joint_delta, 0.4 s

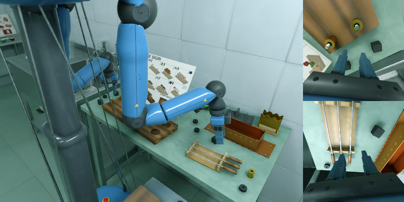R joints 36 -9 119 -8 -98 33, 334 -434 103, 8 -22 -97, 94 34 0, 42. L joints 9 -21 125 -4 -97 33, 322 272 80, 10 9 -99, -68 73 0, 33. Torso joints 830. Base. Camera -388 -679 704, 65 57 -51, 66 -75 0

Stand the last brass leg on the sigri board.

R634582377516559417500 L499500500500500501500 B500500500
